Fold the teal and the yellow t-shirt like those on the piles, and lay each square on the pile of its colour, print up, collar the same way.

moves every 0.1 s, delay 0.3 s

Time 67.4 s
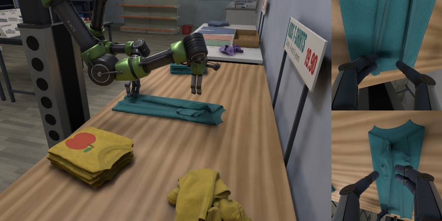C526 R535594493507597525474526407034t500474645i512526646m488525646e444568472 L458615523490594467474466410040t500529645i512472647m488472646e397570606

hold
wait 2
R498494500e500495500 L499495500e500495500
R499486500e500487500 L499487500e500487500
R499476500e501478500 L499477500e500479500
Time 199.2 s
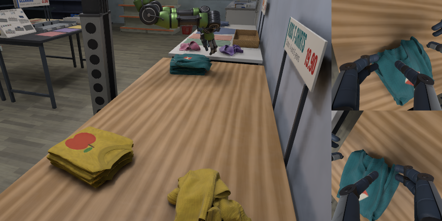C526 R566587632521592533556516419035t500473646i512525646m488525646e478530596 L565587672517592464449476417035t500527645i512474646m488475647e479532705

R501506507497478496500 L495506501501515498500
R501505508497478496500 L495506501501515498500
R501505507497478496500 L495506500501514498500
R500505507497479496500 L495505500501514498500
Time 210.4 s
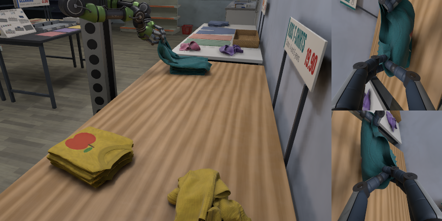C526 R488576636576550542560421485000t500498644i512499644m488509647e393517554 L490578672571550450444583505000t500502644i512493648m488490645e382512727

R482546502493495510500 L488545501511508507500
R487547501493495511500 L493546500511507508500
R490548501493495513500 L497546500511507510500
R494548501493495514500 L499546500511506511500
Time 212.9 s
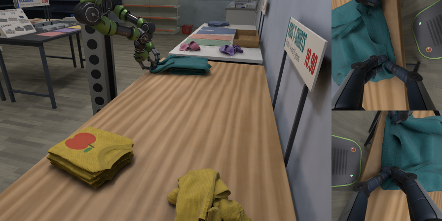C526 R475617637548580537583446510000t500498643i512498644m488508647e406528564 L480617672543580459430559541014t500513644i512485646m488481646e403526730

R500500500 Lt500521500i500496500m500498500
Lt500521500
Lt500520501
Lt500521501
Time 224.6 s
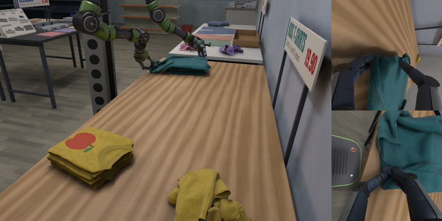C526 R475617636548580537583446510000t500498643i512498644m488508647e403538561 L566608672524557422499419441060t500537646i512465647m488453646e482543712

L499496506t500495500i500505500
L499496505t500494500i500505500
L499497506t500495500i500505500
L499497506t500494500i500505500
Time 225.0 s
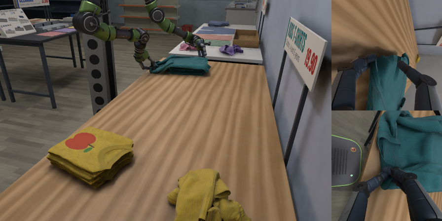C526 R475617636548580537583446510000t500498643i512498644m488508647e403538561 L566607674525557422499419441052t500531646i512471647m488453646e481543712

L499498506t500494500i500505500
L499498506t500494500i500505500
L499499505t500494500i500505500
L499499505t500494500i500505500
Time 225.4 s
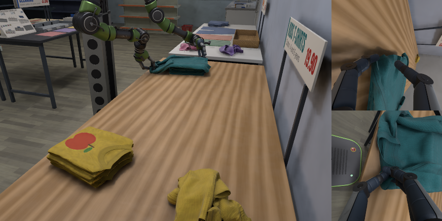C526 R475617636548580537583446510000t500498643i512498644m488508647e403538561 L566606675525557422499419441042t500524646i512477647m488453646e480543713

L499500504t500494500i500505500
L499500504t500494500i500505500
L499501504t500494500i500505500
L499501504t500494500i500505500
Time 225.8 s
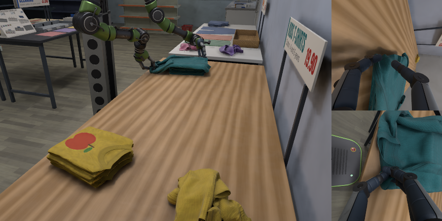C526 R475617636548580537583446510000t500498643i512498644m488508647e403538561 L566606677525557422499419441032t500517646i512483647m488453646e481543714

L499501504t500494500i500506500
L499501503t500495500i500506500
L499501503i500506500
Lt500496498i500503498m500504500
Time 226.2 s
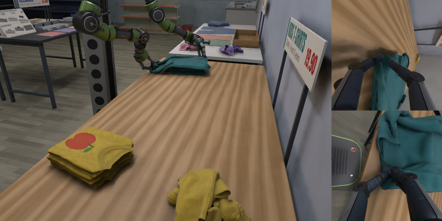C526 R475617636548580537583446510000t500498643i512498644m488508647e403538561 L566606678524557422499419441021t500509646i512488647m488453646e481543714

Lt500486493i500510495m500514500
Lt500499500i500502500m500505500
Lt500503501m500505500
Lt500504502m500505500
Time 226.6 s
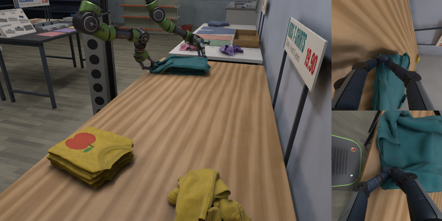C526 R475617636548580537583446510000t500498643i512498644m488508647e403538561 L566607679525557422499419441012t500504645i512494646m488455646e482543715

Lm500505500
Lm500505500
Lm500505500
Lm500505500
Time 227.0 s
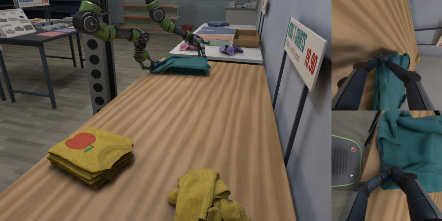C526 R475617636548580537583446510000t500498643i512498644m488508647e403538561 L566607679525557422499419441009t500505645i512495647m488464647e482543715

Lm500505500
Lt500507500i500492500m500514500
L498499500501500499500t500518500i500483500m500508500
L497499500503501499500t500517500i500483500m500504500
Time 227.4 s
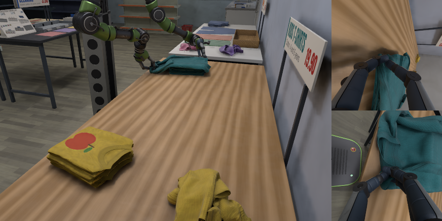C526 R475617636548580537583446510000t500498643i512498644m488508647e403538561 L566607679525557422499419441006t500505646i512495647m488470647e482543715

L496498501507501499500
L495498501510502500500
L493498502512502500500t500502500
L493497502512502500500
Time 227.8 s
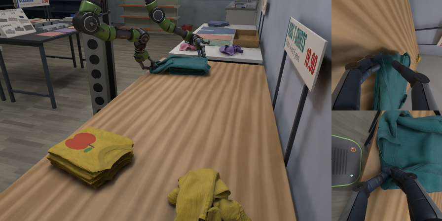C526 R475617636548580537583446510000t500498643i512498644m488508647e403538561 L565607679524559423498421439027t500522646i512479647m488478647e480543714

L493497502512502500500
L493497502512502500500
L493498501512503499500
L493498501512503499500
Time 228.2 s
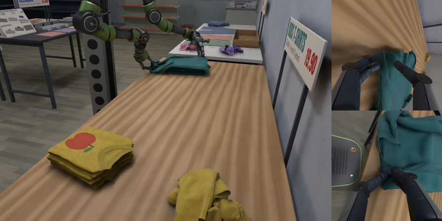C526 R475617636548580537583446510000t500498643i512498644m488508647e403538561 L563606680523569431497430429030t500524646i512477647m488477647e474546712

L493498501512503499500
L493497502512502500500
L494498502511502500500
L495498501509502500500
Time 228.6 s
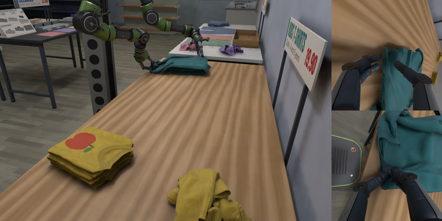C526 R475617636548580537583446510000t500498643i512498644m488508647e403538561 L561606681521578441494440420030t500524646i512477647m488477647e470547710

L497498501
hold
hold
hold
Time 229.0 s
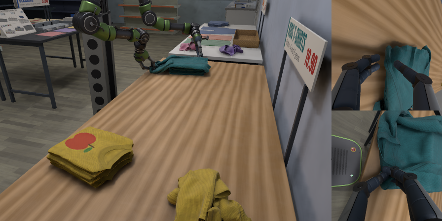C526 R475617636548580537583446510000t500498643i512498644m488508647e403538561 L560606682520584449493449414030t500524646i512477647m488477647e468548709

L499501499499499500500t500503500i500497500m500497500
L499503498497499500500
L500506497494499500500m500497500
L501508497492499499500
L502509496491499499500
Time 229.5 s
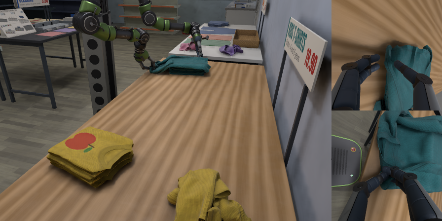C526 R475617636548580537583446510000t500498643i512498644m488508647e403538561 L560606681520584449493449414034t500526646i512475647m488475647e467548709

L502509496490499499500
L502509496490499499500
L501509496490499500500
L501508496492499500500
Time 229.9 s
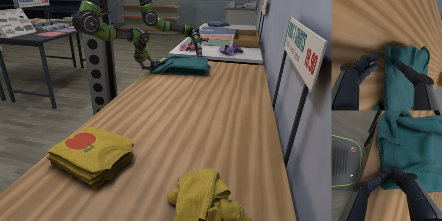C526 R475617636548580537583446510000t500498643i512498644m488508647e403538561 L560609680521578441493441419036t500527646i512474647m488474647e470547710

L501507496494499500500
L500506497
L500505497499499500500t500499500
L499504498
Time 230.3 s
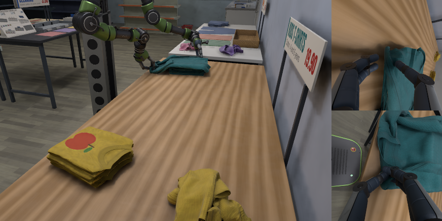C526 R475617637548580537583446510000t500498643i512498644m488508647e403538561 L561611679522571433494433426037t500528646i512474647m488474647e474546711

Lt500497500
hold
Lt500496500
Lt500498500i500504500m500504500
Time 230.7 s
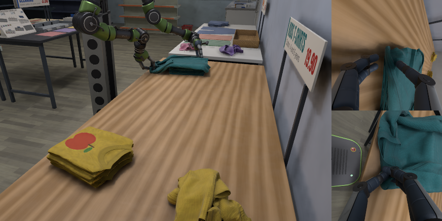C526 R475617637548580537583446510000t500498643i512498644m488508647e403538561 L561611679523570432494431427038t500530646i512474647m488474647e475546712

L499502497t500499500i500506500m500506500
hold
L499501496t500499500i500506500m500506500
L499500495i500506500m500506500
L498499495i500506500m500506500
L498499495i500506500m500506500
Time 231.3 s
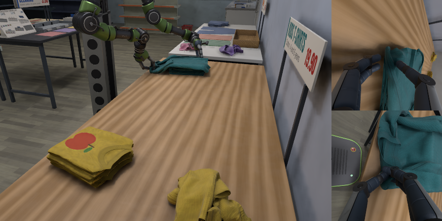C526 R475617637548580537583446510000t500498643i512498644m488508647e403538561 L561611679523570432494432427032t500529645i512480647m488480647e474546711

L498498496i500506500m500506500
L498498497i500506500m500506500
L498497497i500506500m500506500
L498497497i500506500m500506500
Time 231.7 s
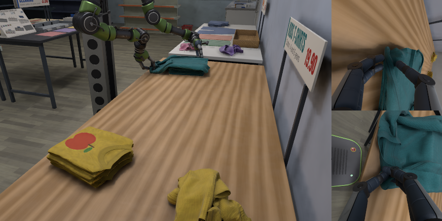C526 R475617636548580537583446510000t500498643i512498644m488508647e403538561 L561611677523570433495432427024t500529646i512487647m488487647e473546711

L499496497i500506500m500506500
L499497497i500506500m500506500
L499497498i500506499m500506499
Lt500487496i500509495m500509495
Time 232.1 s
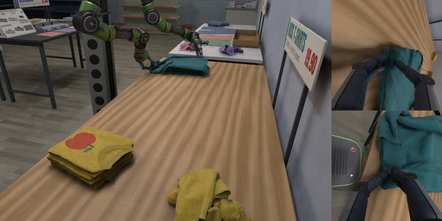C526 R475617636548580537583446510000t500498643i512498644m488508647e403538561 L561610676523571433495432427018t500529646i512494647m488494647e473547710

Lt500474490i500517490m500517490
Lt500466483i500523485m500523485
Lt500474487i500519488m500519488
hold
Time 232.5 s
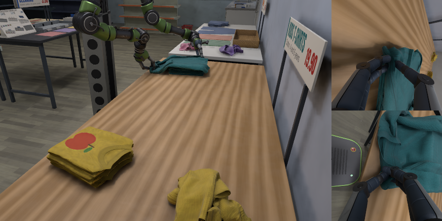C526 R475617636548580537583446510000t500498643i512498644m488508647e403538561 L561609676523571433495432427000t500518643i512504643m488503643e472547710

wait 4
Rt500527481i500483488m500473485
Rt500513491i500495495m500486492
Rt500489500i500516501m500506498
Rt500476502i500521502m500517500
Rt500473503i500522503m500519501
Rt500477502i500517502m500515501
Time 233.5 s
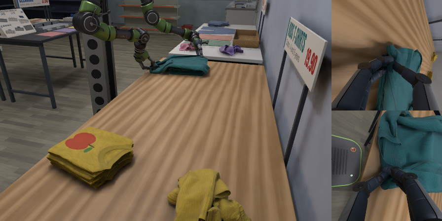C526 R475617636548580537583446510000t500498643i512501644m488509646e403538561 L561609676523571433495432427000t500517642i512505643m488504643e472547710

Rt500489501m500506501
Rt500497500m500501500
Rm500499500
Rt500499501
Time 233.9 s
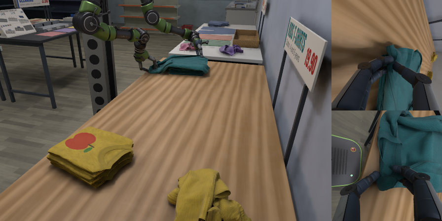C526 R475617637548580537583446510036t500472645i512523647m488527647e403538561 L561609676523571433495432427000t500517642i512505643m488504643e472547710

R499497500500500499500 L499498500
R499489500500501497500t500499501 L499494499502500500500
R499478500500502495500 L499489498503501500500
R501464498501504493500t500501500 L499484496505501500500
R505455495503507492500 L500482497506501500500
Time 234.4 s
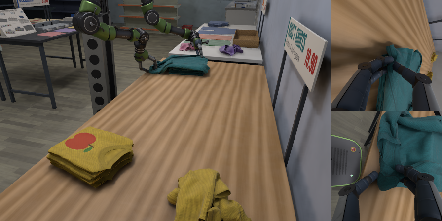C526 R475616636548579537583445509038t500471646i512526647m488527647e403538560 L561609676523571433495433426000t500517642i512505643m488504643e472547710

R512452489507511494500 L500485498507501500500
R520454484511514496500t500501500 L499489500507501500500
R526460481514516499500 L499493501506502499500
R528465481516517501500 L499495502505502499500
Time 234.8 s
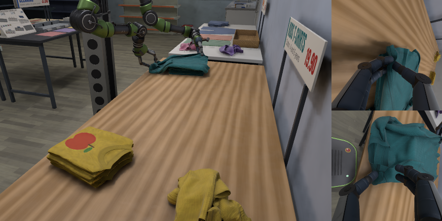C526 R477603635556575535579439502038t500472646i512526647m488527647e400534555 L561604675522575438494437422000t500516642i512506643m488504643e469548709

R530469482517517503500 L499496503504502499500
R532472483517517505500 L500497503503501500500
R535476485516517507500
R536479486515517508500 L500499500501500500500
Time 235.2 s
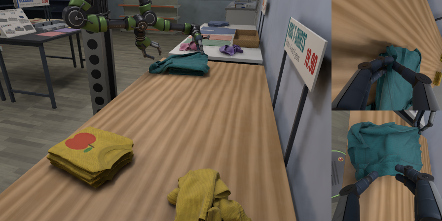C526 R486591629562569536578441478037t500473646i512526647m488527647e385532572 L561602675521579442492442419000t500516642i512506643m488504643e468548708

R538482487514516510500
R538483488514516511500
R539485489513515512500
R539486489513516513500
